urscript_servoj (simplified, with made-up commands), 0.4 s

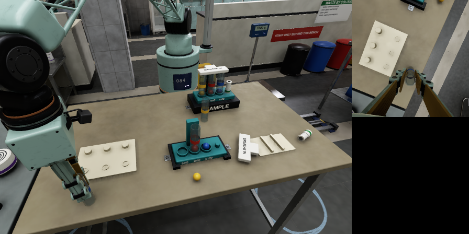R joints 28 56 63 0 61 -133, 912 -467 932, 0 0 -100, 97 26 0, 31. Torso joints 112. Base. Camera 1230 -269 1369, -77 15 -61, 21 98 -2
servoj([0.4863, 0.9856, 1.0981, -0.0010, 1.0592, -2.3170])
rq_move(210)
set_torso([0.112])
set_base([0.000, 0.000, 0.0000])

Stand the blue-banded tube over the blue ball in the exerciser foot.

servoj([0.4818, 0.9467, 1.0892, -0.0013, 1.1061, -2.3036])
rq_move(219)
set_base([0.000, 0.000, -0.0001])
